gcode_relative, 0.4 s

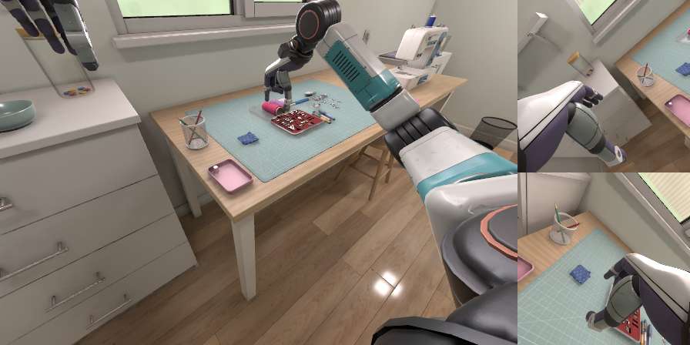R 585 -451 955, -2 0 -100, 100 0 -2, 43, tips 15 5 122, 15 90 122, 6 36 86, -9 31 79, -18 32 70. L 523 -52 1134, 0 0 -100, -100 0 0, 93, tips 15 10 122, 21 -103 119, 4 -105 123, -13 -106 119, -28 -102 98. Camera 149 -52 1180, 60 -46 -65, -61 -79 0

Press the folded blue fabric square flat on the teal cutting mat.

M2
